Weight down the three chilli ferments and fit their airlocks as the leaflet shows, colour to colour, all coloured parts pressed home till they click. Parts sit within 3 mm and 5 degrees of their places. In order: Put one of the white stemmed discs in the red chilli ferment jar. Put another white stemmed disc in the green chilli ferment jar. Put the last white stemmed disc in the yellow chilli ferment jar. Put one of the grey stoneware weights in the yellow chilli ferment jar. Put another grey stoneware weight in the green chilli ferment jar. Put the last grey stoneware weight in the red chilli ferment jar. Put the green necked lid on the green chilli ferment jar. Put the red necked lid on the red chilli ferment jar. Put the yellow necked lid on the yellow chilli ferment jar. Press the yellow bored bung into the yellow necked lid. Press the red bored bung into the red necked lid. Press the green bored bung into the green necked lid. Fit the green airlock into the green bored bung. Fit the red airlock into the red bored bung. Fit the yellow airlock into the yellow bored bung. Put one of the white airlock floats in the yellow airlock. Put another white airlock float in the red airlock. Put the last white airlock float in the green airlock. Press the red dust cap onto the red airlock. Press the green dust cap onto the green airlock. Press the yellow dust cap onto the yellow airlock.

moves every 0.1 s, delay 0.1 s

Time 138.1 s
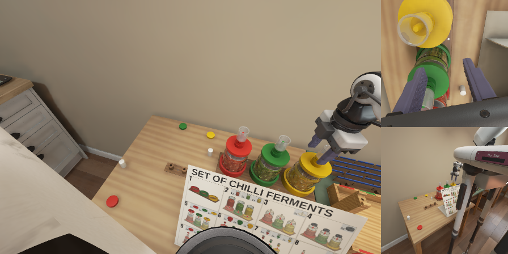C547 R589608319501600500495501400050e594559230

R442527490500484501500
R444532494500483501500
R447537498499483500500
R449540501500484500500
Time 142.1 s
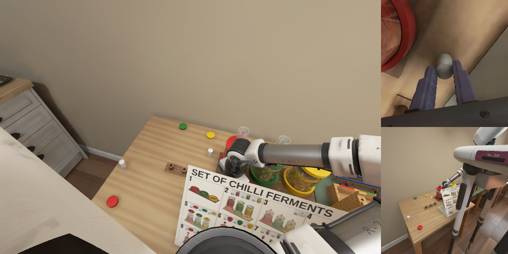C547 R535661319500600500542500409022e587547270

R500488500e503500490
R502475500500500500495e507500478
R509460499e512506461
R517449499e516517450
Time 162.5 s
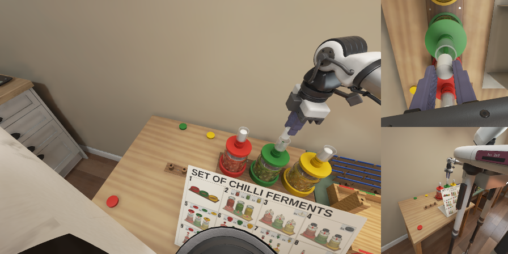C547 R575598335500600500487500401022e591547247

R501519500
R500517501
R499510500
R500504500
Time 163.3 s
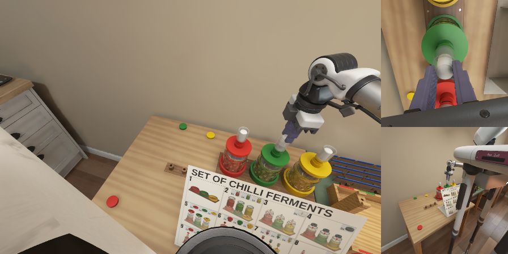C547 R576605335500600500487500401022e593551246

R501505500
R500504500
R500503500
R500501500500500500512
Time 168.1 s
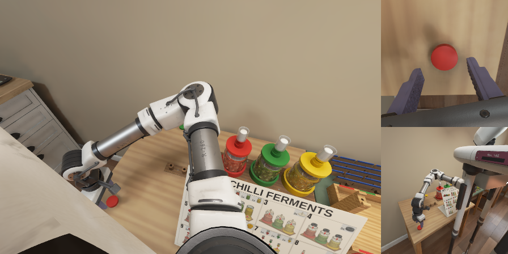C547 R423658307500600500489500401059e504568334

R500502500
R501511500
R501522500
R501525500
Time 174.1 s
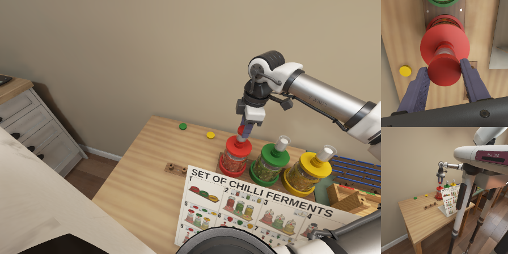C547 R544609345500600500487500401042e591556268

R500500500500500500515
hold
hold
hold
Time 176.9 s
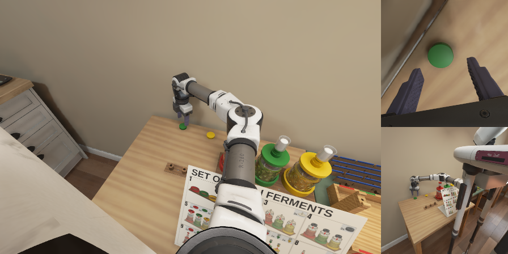C547 R488657406500600499554500416060e535583330

hold
hold
R500500500
hold
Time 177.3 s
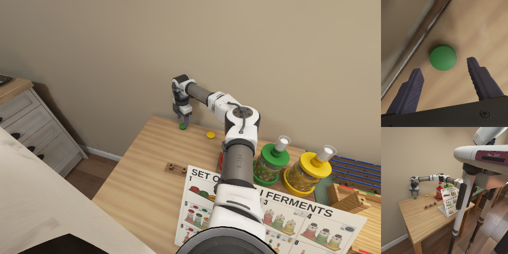C547 R488659407500600500554500416060e534584330

Re497486502
R499500500e494475503
Re490470503
Re489473502
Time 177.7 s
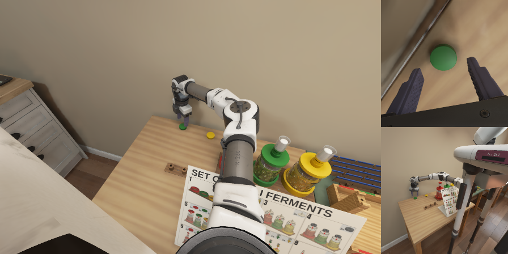C547 R488659407500600500554500416060e533580331

Re489476501
Re487476501
R499500500e484478501
Re482480501
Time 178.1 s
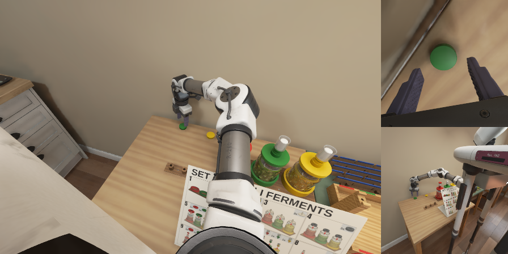C547 R488659407500600500554500416060e528569332

Re481481500
Re481483500
Re481484499
hold
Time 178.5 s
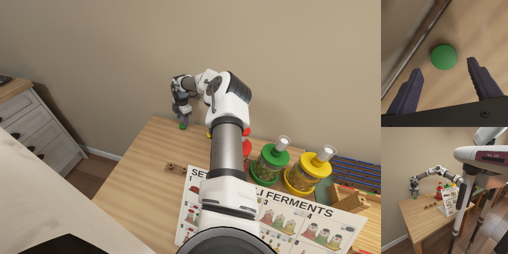C547 R488659407500600500554500416060e520560332

hold
hold
hold
R501512501
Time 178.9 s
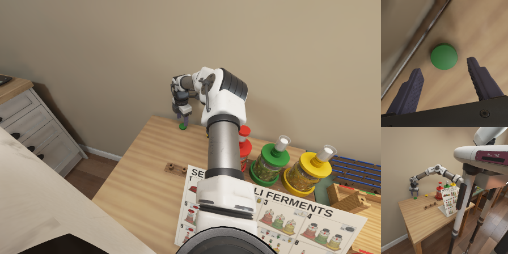C547 R488659407500600500554500416060e517558332

R502523502e502520504
R502527501e507524503
R501522501500500500460e506521502
R501512500501500500460
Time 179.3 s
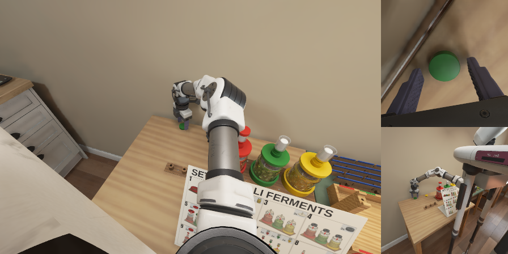C547 R489667407500600500554500416060e519565333

R500504500501500500460
R500500500500500500500
hold
R499500500500500500460
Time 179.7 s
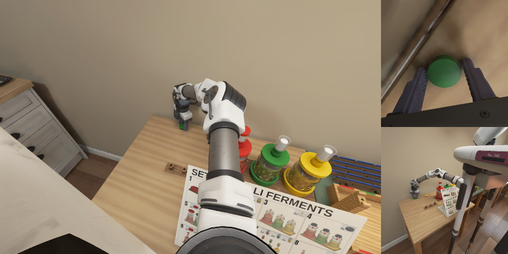C547 R489669407500600500554500416043e519568333

R499500500500500500490
R500500500500500500490
R501499500500500500490
R503491498e509495498
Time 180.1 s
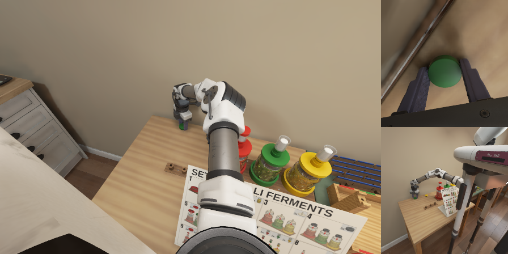C547 R489669407500600500554500416042e519568333

R508481496e518490496
R519471491e532483491
R528465485e544481486
R536460480e554482480
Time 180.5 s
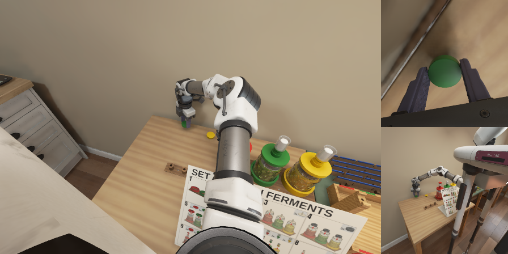C547 R494660404500600501554500416042e527563331

R540458477499502500500e553480475
R542458476499505500500e548478471
R542459475499507500500e545480468
R543460473499510500500e545486466
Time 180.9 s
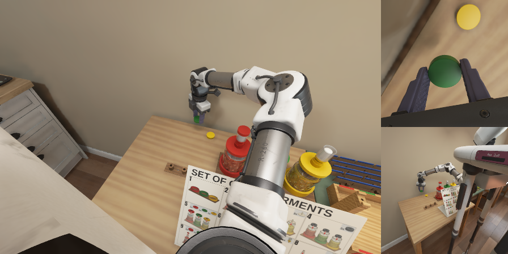C547 R510643395500600501550501413042e548554321

R544461472499512500500e544492464
R544463470499513500500e542498463
R543464469499514500500e540501461
R543465468499515500500e535499460
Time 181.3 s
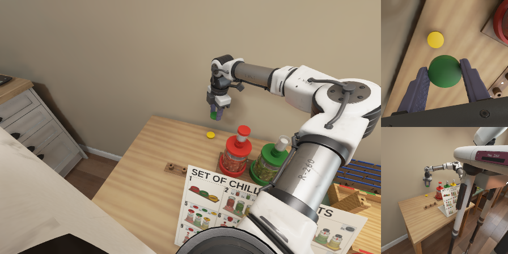C547 R528626383500600501534501406042e567550305

R543467466499515500500e532502460
R543470464499515500500e528498457
R543472461499515501500e526498454
R542475459499514501500e523499453
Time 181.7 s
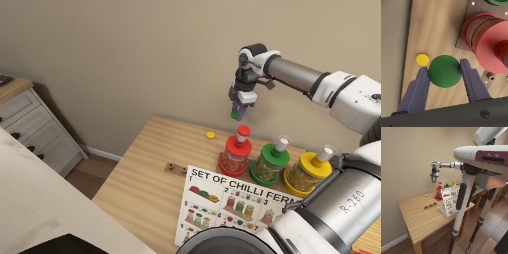C547 R546612369500600501513501401042e580549287

R542478457499514500500e520499451
R541481455499513500500e515494449
R540484454499511500500e511492447
R535490456499508501500e507494452
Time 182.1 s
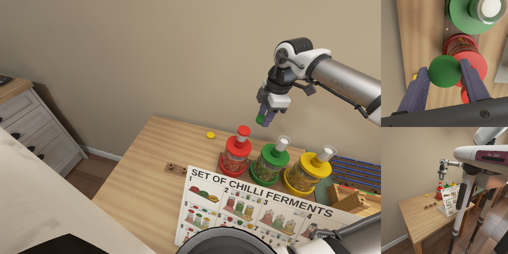C547 R564603351500600501494501400042e589548266

R529495462499506501500e505498458
R521501472
R513504481
R507504491
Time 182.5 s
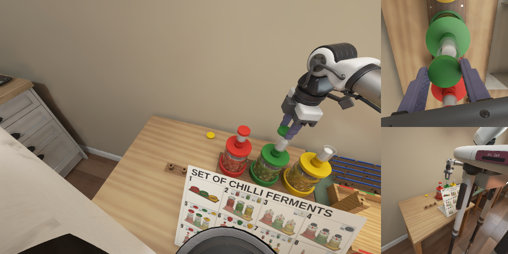C547 R574601336500600501487501401042e591547248

hold
hold
hold
R500507500
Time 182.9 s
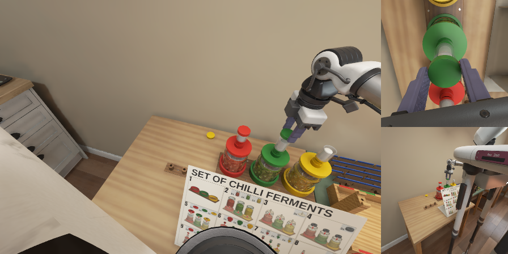C547 R576602335500600500487500401042e592548246

R501515500
R501517500
R501515500
R500513500
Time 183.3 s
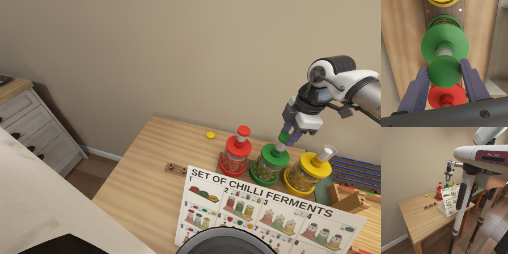C547 R576607335500600500487500401042e592550246

R500511500
R500509500
R500508500
R500505500
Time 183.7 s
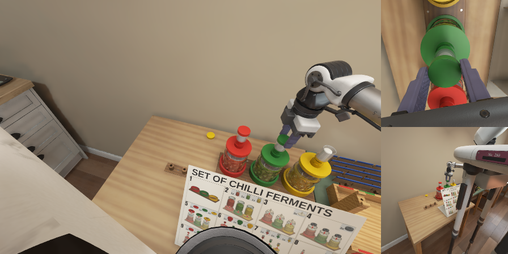C547 R576609335500600501487501401042e593551246

R500502500
R500501500
hold
hold
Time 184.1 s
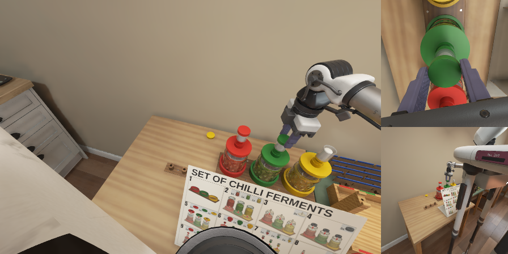C547 R576609335500600500487500401042e593551246

R500501500500500500515
hold
hold
hold
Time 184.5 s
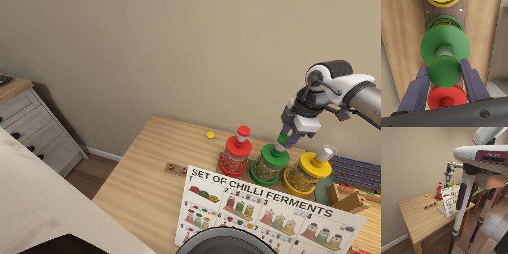C547 R576609335500600500487500401042e593551246

hold
hold
R499495500
R499486501
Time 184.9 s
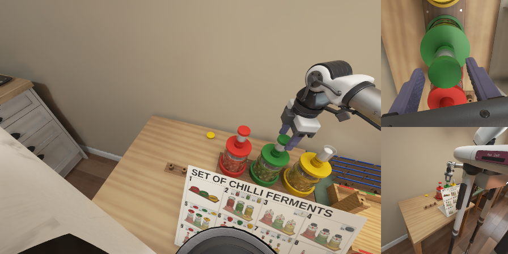C547 R576609335500600500487500401057e593551246

R496481506
R491483514500500500503
R482492526
R474503538
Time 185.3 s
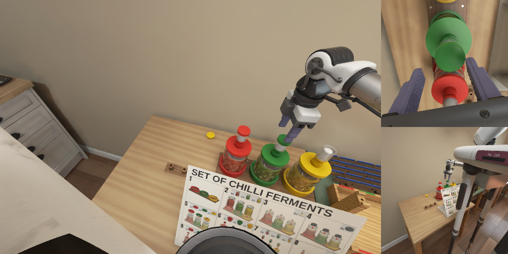C547 R573603339500600500487500401057e592548249

R468513545
R466521547500501500500
R465527545
R465531542
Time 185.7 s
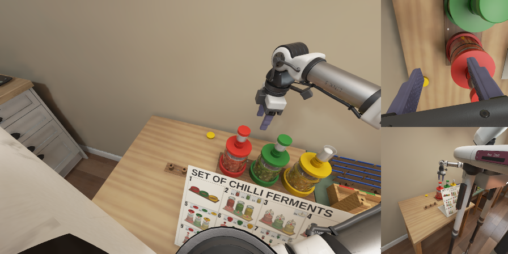C547 R560609357500600499487499401060e589549269

R465535539
R465539537
R466543534
R467545531
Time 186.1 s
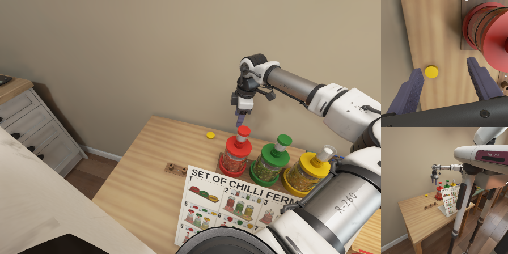C547 R545624374500600499487499401060e582556289

R468547528501501500500
R468549526
R471548523
R476544518
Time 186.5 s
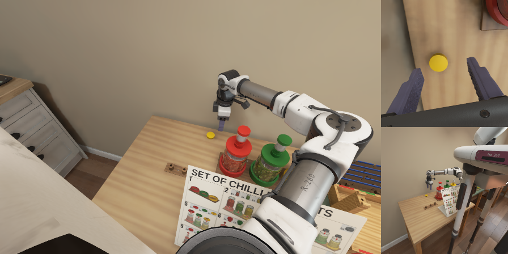C547 R532644385500600499486499401060e573567304

R484537513
R490527508
R495516504
R498507501
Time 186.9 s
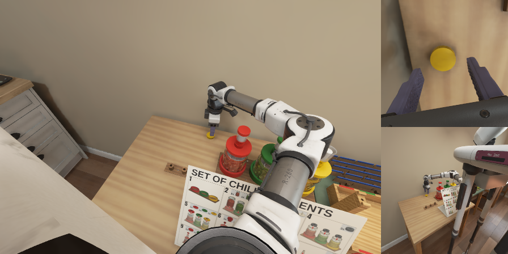C547 R525658390500600500486500401060e567576312

hold
hold
hold
Re499491500
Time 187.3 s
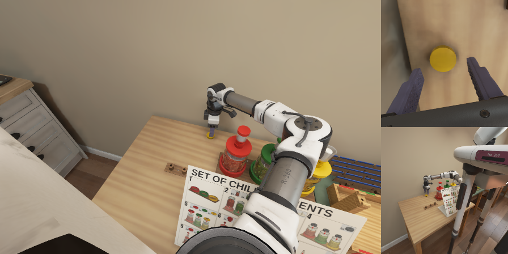C547 R525659390500600500486500401060e566577312

R500500500e494476503
R499500500e488465506
Re484463507
R499499500e481464507
